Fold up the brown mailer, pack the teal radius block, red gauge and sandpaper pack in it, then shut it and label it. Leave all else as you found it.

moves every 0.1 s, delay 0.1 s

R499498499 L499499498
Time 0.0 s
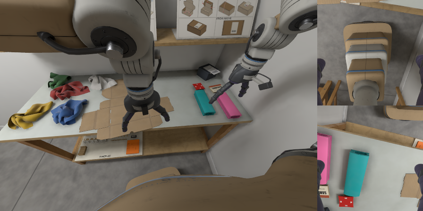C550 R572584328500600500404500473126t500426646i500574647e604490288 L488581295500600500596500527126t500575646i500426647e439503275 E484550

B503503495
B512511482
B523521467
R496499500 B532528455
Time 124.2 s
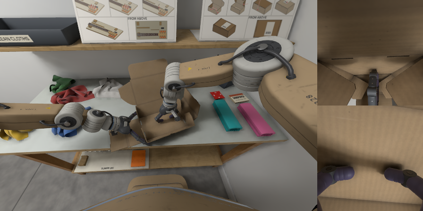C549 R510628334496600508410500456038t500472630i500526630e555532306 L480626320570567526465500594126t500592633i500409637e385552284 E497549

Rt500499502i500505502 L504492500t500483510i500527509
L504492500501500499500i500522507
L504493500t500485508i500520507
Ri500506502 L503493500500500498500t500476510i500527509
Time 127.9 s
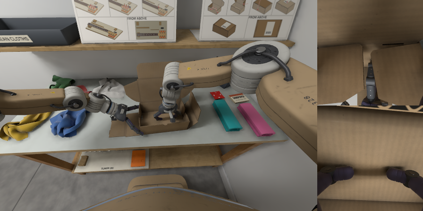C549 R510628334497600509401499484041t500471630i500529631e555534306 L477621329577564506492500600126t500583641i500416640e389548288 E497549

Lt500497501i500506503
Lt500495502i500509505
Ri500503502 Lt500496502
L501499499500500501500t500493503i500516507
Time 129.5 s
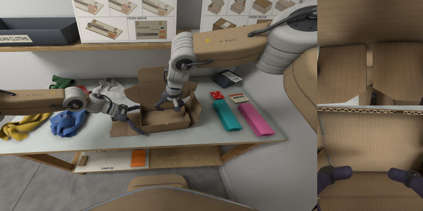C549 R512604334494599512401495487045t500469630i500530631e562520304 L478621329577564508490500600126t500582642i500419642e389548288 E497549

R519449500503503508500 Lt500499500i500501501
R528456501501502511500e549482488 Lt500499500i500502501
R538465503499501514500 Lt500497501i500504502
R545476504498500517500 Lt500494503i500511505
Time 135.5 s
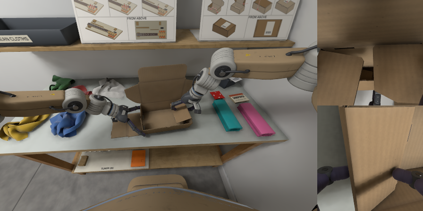C549 R529616340475596514404476486053t500467631i500537631e591531303 L479621328576564510488500599126t500581642i500415640e388548287 E497549

Lt500496502i500514506
Lt500491504i500521508
L501499500t500488505i500524509
hold
L502498500t500490504i500524509
L502498501i500523509
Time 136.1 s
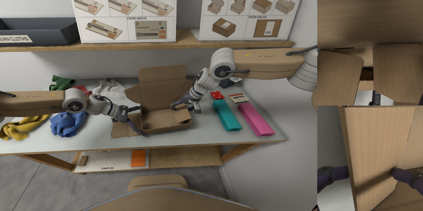C549 R529616340475596514404477486053t500467631i500537631e591531303 L479622328576564510488499599126t500580642i500415640e388548287 E497549

hold
R503500498499501503500
R504498498499501507500
R505495499498500510500 Lt500492503i500522508
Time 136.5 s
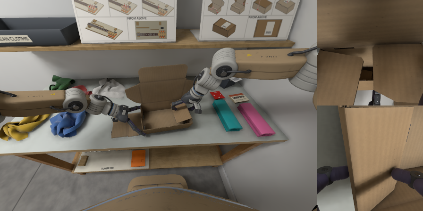C549 R530615340472595514404474487052t500466631i500535631e592531303 L479622329576564510488499599126t500580642i500415640e389548288 E497549

R505494499498500512500
R504493499498500513500 Lt500493503i500521508
R504493499499500512500t500504498i500496498 Lt500491504i500522508
R502494499499500509500i500497498 Lt500491504i500518507
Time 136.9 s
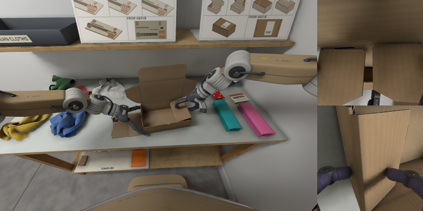C549 R531613340456589511410458488043t500469630i500528630e601534299 L479621329576564510487500599126t500580642i500420642e388548287 E497549

Rt500504499 Li500516506
Rt500505500i500495499 Lt500492504i500514506
Ri500496500 Lt500494503i500512505
Rt500504500i500498500 Lt500496502i500509504
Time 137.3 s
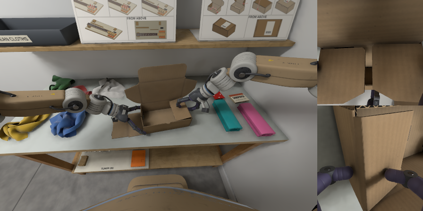C549 R531612340452587511413453488039t500470630i500526629e605536297 L479621329576564510487500599126t500580643i500420642e388548287 E497549

Rt500503500 Lt500498501i500506503
Ri500501501 Lt500499500i500504502
R499500499500499497500t500502499 Lt500501499i500502501
R499502500501498493500 Li500502501
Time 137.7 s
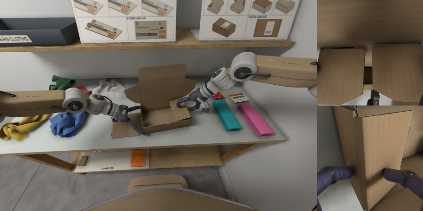C549 R531612340452587511413453488038t500471631i500525629e605536297 L479621329576564510486500599126t500581642i500418642e388548287 E497549

R499504501502498491500i500501501 Li500502501
R500505502502498490500e479491509 Lt500499501
R500506501502499490500 Lt500497502i500505502
R500506501502499489500 Lt500494503i500508504
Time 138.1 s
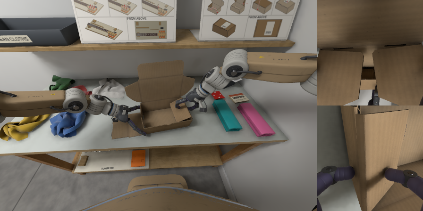C549 R531614341463592511408464484038t500472630i500527630e600533300 L479622329576564510486500599126t500584640i500416641e388549287 E497549

R500507501502499489500 Lt500492504i500510505
R499507501502500489500 Li500512505
R499505500502501492500 Lt500493503
R500502499501500496500
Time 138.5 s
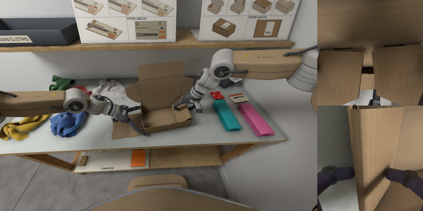C549 R531618342477596513404479483038t500472630i500527630e591531303 L479622329576564510486500599126t500582642i500417641e389549287 E497549

R501500499 Lt500495502i500509504
Li500510504
hold
R502502499501500499500t500502499i500497499
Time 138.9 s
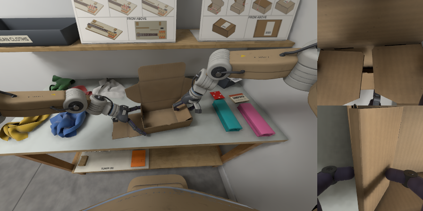C549 R531618342478597514403481483038t500472630i500527630e589531304 L479622329576564510487500599126t500581642i500417641e389549287 E497549

R504507500504500497500t500503499i500495498
R505511500505500496500t500503499i500494498
R505512500506500496500
R504510499507500496500t500502500
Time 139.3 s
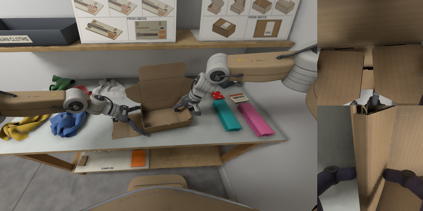C549 R533621343482597518403485482032t500475629i500523629e589532304 L479622329576564510487500599126t500581642i500418641e389549287 E497549

R503508499508501496500t500502500i500496500
R502506499509501496500t500503500i500495500 Li500508504
R502506499509501496500t500504499i500494499
R502506499509500496500t500504499i500494499
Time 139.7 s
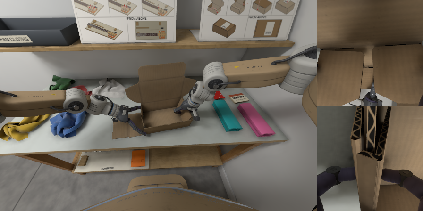C549 R534625343488595530402493481026t500478629i500520628e588534304 L479622329576564510487500599126t500581642i500417641e389549287 E497549

R502506499509500496500t500505499i500493498 Lt500496502i500508503
R501503499t500504499i500493498 Lt500497502i500506503
Rt500505499i500492498 Li500505502
Rt500505499i500492498 Li500506503
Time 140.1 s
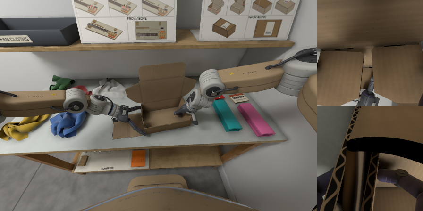C549 R535627343492592539402499481015t500483628i500515627e586536305 L479622329576564510487500599126t500580642i500418642e389549288 E497549

Rt500506498i500493498 Li500505502
R500499499t500507498i500493498 Lt500499500i500503501
R500499499501500500500t500507498 L502499499500499500500t500500499i500502501
Rt500507498i500493498 L503499500500498501500
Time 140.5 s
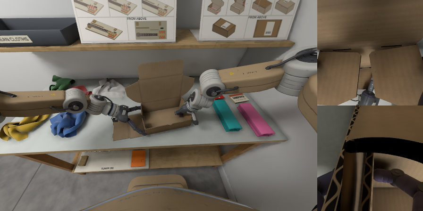C549 R535627344492592539402499481008t500486627i500510627e586536305 L479622329576564510487500599126t500580643i500418641e388548287 E497549

R499500498501500500500t500507498 L504499500500497501500t500499501i500504502
R499500498501500500500i500493497 L504498499500497500500t500503499i500502501
L504498499500497500500t500503499i500504502
Rt500507497 L504499500500497500500i500505503
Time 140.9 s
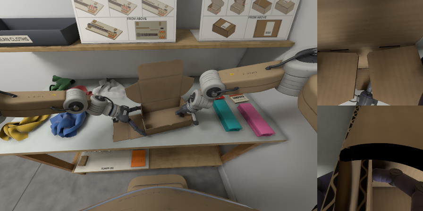C549 R535627344492591540402500481005t500487628i500509628e586536305 L480622329575564512484500599126t500581642i500414640e389549288 E497549

L504499500i500507504
Li500509505
Li500511506
Li500512506
